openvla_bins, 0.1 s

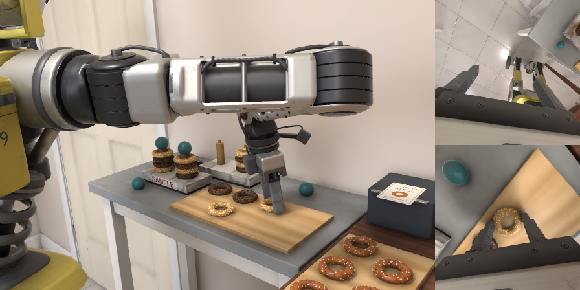R 120 120 878, 20 93 30, 18 26 -95, 57. L -490 -165 1005, 6 96 28, 92 6 -39, 110. Base. Camera 1233, -6 -96 -28

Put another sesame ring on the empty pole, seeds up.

127 122 127 128 126 128 125 128 128 128 128 128 128 255 128 128 128
